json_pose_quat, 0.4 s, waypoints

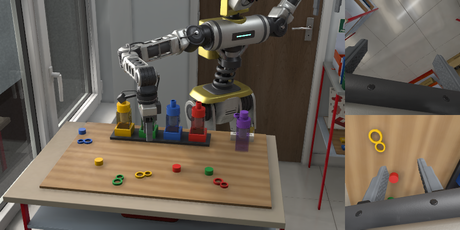R 371 -581 139, 0 1 -100, -96 29 1, 49. L 277 293 455, 0 0 -100, 0 100 0, 110. Base. Camera 1627 -1169 847, -80 43 -42, 48 88 0
{"right": {"position": [0.371, -0.581, 0.139], "rotation": [0.001, -0.597, 0.803, 0.005], "gripper": 0.049}, "left": {"position": [0.277, 0.293, 0.455], "rotation": [0.001, 0.000, 1.000, 0.000], "gripper": 0.110}, "base": [0.000, 0.000, 0.000]}

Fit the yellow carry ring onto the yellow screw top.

{"right": {"position": [0.414, -0.632, 0.088], "rotation": [-0.002, -0.628, 0.779, 0.000]}, "left": {"position": [0.277, 0.294, 0.455]}}
